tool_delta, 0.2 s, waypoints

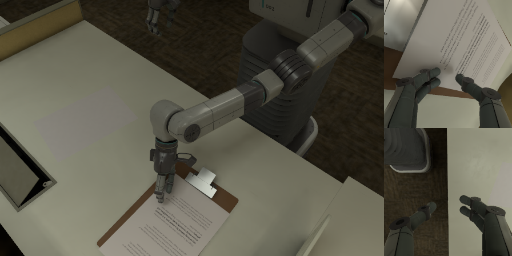R -98 630 957, 0 100 0, -64 0 -77, 45, tips 0 -31 146, 12 30 147, -12 30 146. L -77 804 409, -9 90 -43, -18 -44 -88, 28, tips 0 23 146, 12 -22 146, -12 -22 147. Camera 833, 1 78 63, 100 -1 0

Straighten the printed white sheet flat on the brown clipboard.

R500500500500500500499t500500500i500500500m500500500 L500498504500500500501t500500500i500500500m500500500
